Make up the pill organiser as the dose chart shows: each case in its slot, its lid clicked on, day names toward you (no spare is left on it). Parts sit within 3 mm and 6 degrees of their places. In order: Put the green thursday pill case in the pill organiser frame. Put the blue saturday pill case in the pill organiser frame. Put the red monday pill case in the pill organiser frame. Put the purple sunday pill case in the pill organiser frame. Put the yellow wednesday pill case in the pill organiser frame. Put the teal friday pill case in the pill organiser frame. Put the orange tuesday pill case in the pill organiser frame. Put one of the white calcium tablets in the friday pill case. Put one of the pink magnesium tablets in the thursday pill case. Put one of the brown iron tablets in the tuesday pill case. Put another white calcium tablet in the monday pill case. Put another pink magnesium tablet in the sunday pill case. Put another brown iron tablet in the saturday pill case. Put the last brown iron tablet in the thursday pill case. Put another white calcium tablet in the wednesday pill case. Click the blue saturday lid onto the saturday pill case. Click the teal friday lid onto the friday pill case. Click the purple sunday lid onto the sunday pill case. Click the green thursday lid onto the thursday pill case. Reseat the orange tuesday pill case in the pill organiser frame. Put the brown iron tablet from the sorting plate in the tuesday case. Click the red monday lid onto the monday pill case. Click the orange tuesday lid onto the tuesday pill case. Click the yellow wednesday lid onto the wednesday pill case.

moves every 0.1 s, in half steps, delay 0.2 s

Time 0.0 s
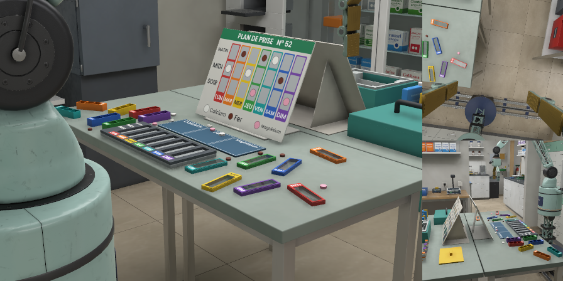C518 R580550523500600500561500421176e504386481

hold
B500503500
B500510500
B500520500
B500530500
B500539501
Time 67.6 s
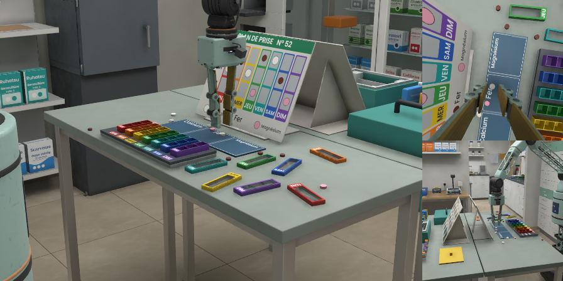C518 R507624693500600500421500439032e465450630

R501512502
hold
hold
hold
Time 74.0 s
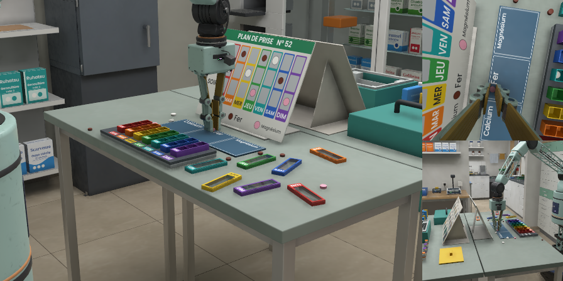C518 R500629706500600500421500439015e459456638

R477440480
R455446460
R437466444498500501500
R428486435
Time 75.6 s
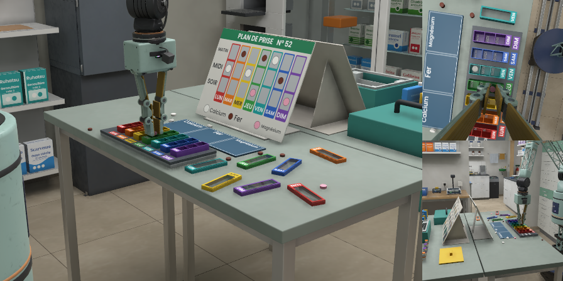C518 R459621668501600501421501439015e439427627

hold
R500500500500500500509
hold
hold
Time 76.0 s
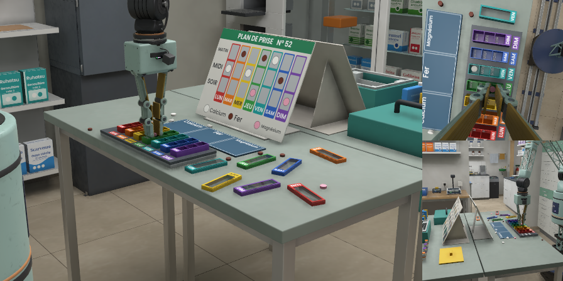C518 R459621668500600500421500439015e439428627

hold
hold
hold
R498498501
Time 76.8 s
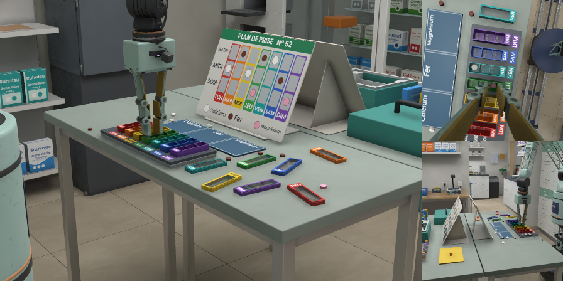C518 R456618671500600500421500439025e436426627

R418498570
R419500570
R419500571
R418502570
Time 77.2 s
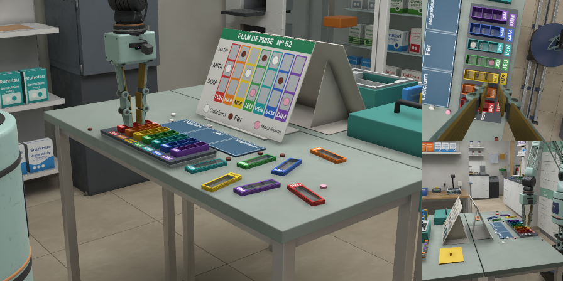C518 R440616684501600499421500439028e423427633

R418500568
R418500570
R418500570
R419502567
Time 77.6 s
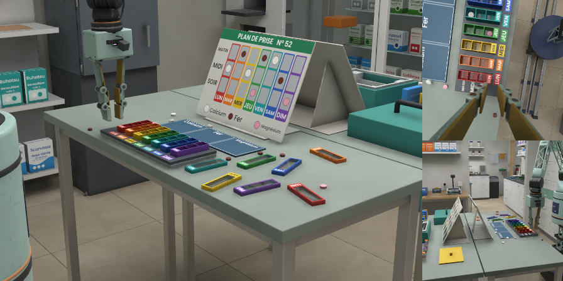C518 R422616699501600499421500439028e409431640

R433506558
R449510546
R469512527
R486514512
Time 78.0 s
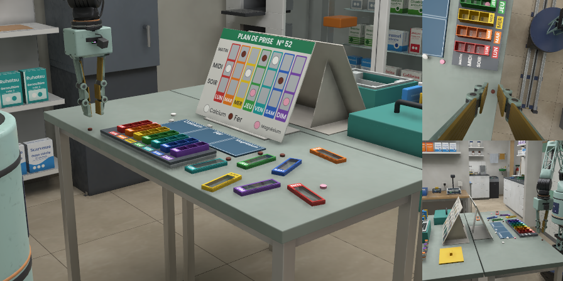C518 R407617712501600499421500439028e399436646

R496510504
hold
hold
hold
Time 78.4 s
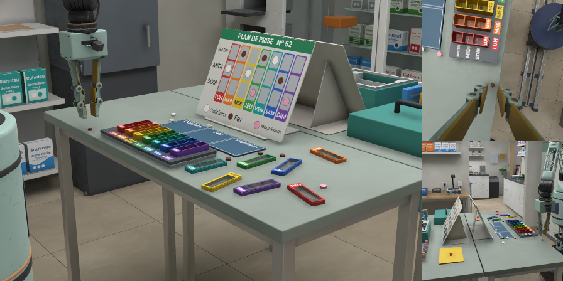C518 R405620714500600500421500439028e398438647

hold
hold
R500518500
R500536500
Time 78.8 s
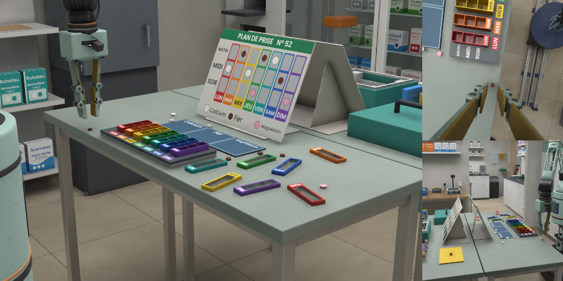C518 R405619714500600500421500439028e398438647

R500548500
R500546500
R500530500
R500514500
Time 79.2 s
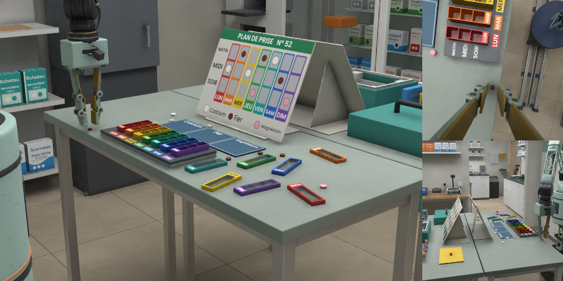C518 R405628714500600500421500439028e399444651

hold
hold
hold
R500500500500500500485
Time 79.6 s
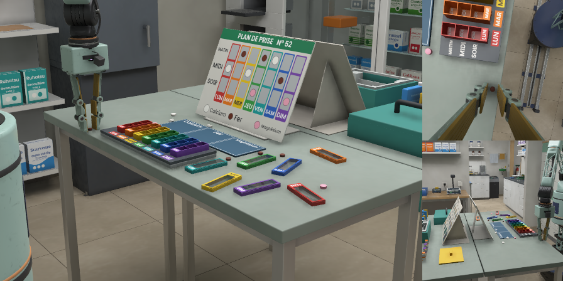C518 R405630714500600500421500439028e399445651

hold
hold
hold
hold
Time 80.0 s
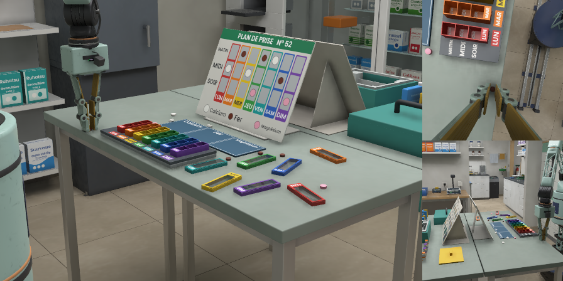C518 R405630714500600500421500439013e399445651

hold
R500476500
R505454497
R526436489
R550438484
R574460474
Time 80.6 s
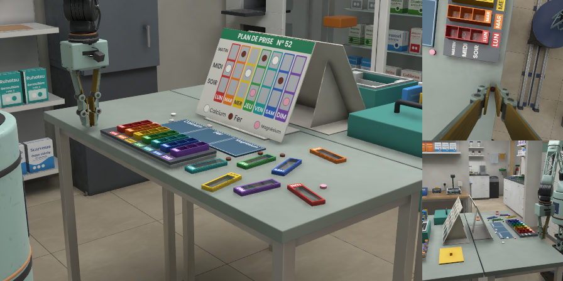C518 R406623713500600501421501439013e400439647

R589484469
R598500467
R598500467
R593500467
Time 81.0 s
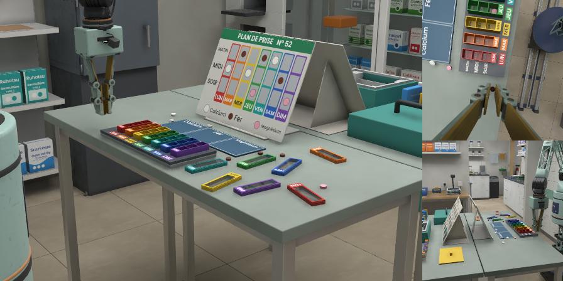C518 R423616708500600501421500439013e412434642

R594502469
R591502468
R588504470
R567516478
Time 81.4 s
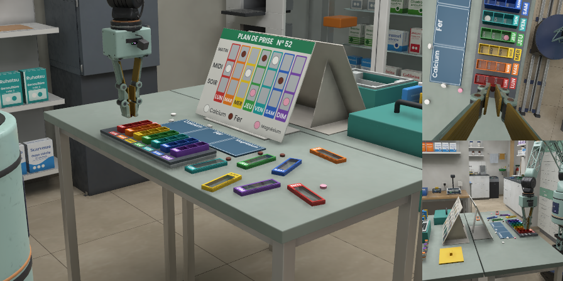C518 R443616701499600501421500438013e426433638

R542526486
R519524493
R505512497
R500504500
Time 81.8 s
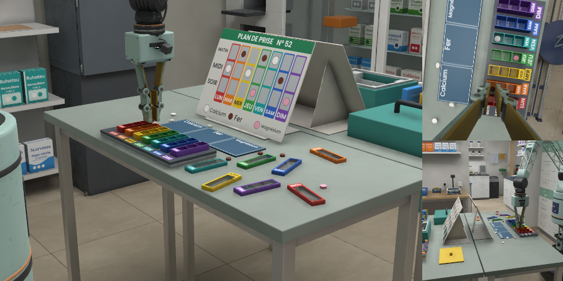C518 R456620696499600500421499439013e434436637

hold
hold
hold
R500500500500500500509
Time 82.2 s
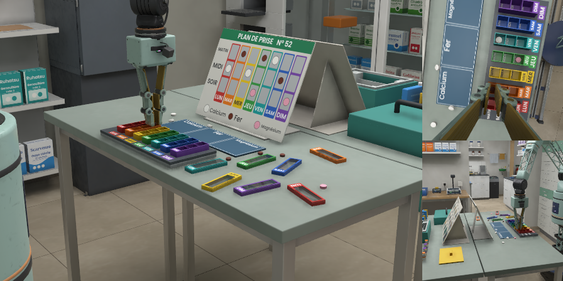C518 R456621696500600500421500439013e433437637

hold
hold
hold
R499498503
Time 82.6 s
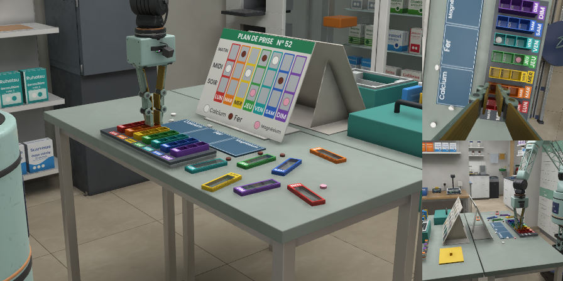C518 R456621696500600500421500439023e433437637

R503484514
R505472533500500500509
R512476564
R518490594
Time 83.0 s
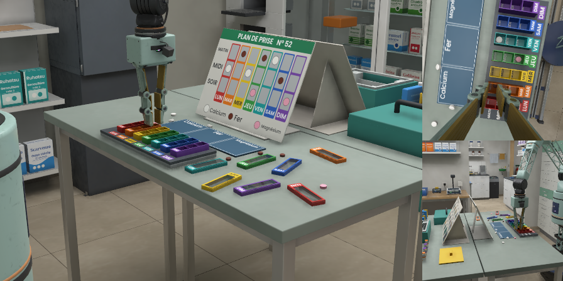C518 R457619698500600500421500439023e433436637

R522500607
R521500610
R521502610
R521504610
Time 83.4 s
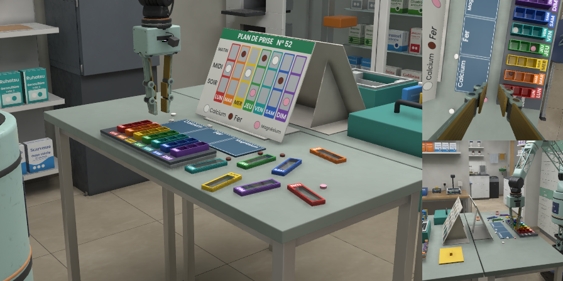C518 R460616718499600498421499439032e433447645

R520504608
R520502606
R517506592
R515512571
